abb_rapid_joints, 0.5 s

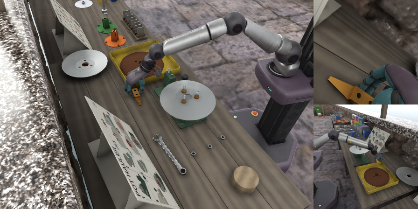R joints 8 62 5 47 6 35 -17, 810 -39 795, 0 0 -100, 99 10 0, 26, tips 15 26 125, 24 66 125, 6 66 125, -10 40 66, -21 39 60. Torso joints 536. Base. Camera 916 858 1674, -16 -66 -73, -98 22 1
MoveAbsJ [7.8,62.1,4.8,46.7,5.8,35.1,-16.6], vmax, fine, tool0;
g_MoveTo 25.6;
Set_thumb [15.2,25.8,124.8];
Set_index [23.8,66.4,125.5];
Set_middle [5.9,66.4,125.3];
Set_ring [-9.8,40.2,66.1];
Set_little [-21.0,38.8,59.7];
Set_torso [536.5];
Set_base [0.0,0.0,0.0];

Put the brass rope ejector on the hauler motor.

MoveAbsJ [7.8,62.1,4.8,46.8,5.8,34.8,-16.7], vmax, fine, tool0;
g_MoveTo 6.2;
Set_thumb [21.3,74.3,98.6];
Set_index [20.3,40.3,114.9];
Set_middle [5.3,42.2,112.3];
Set_ring [-9.8,40.2,60.9];
Set_little [-20.2,39.9,55.2];
